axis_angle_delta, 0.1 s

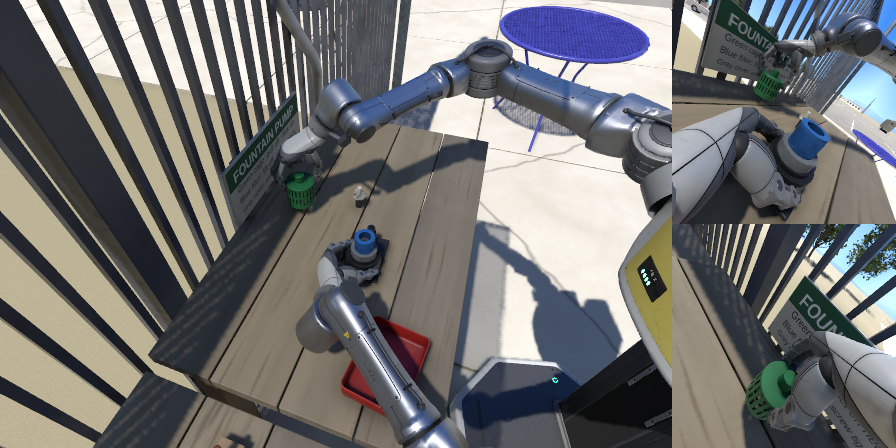R 769 -367 91, 0 0 -100, 97 24 0, 64, tips 12 10 134, 26 91 135, 7 90 135, -12 47 60. L 602 -184 33, -66 -63 -41, -69 72 0, 70, tips 12 -8 134, 25 -96 138, 7 -93 135, -11 -47 61. Camera 604 348 729, 7 -67 -74, -100 -9 -1

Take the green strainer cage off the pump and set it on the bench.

right position: 0.0 0.0 -2.5; rotation: -0.42 -0.90 -0.12 0.3; gripper: 4.9; thumb: 0.3 3.9 -0.8; index: -0.2 -1.9 -0.3; middle: 0.0 -1.9 -0.4; ring: 0.0 -0.1 0.0
left position: 0.1 -0.1 -0.6; rotation: 0.06 0.98 -0.17 0.4; gripper: 5.6; thumb: 0.3 -3.9 -0.7; index: 0.0 0.6 0.1; middle: -0.1 2.0 -0.3; ring: 0.0 0.0 0.0
